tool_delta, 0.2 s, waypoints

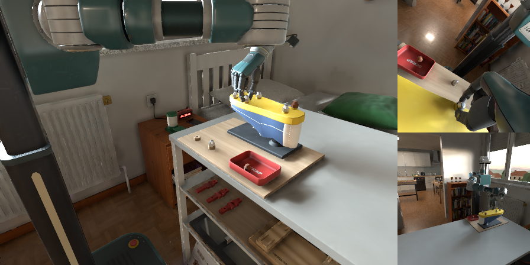R 147 237 717, 0 100 0, -86 0 -52, 4, tips 15 33 124, 16 60 125, 6 44 71, -10 40 63, -21 40 56. Base. Camera 397, -2 45 89, 100 4 0

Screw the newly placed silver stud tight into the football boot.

R501500499500500541496t502517494i502483494m500500499r500500499l500500498 B500500499
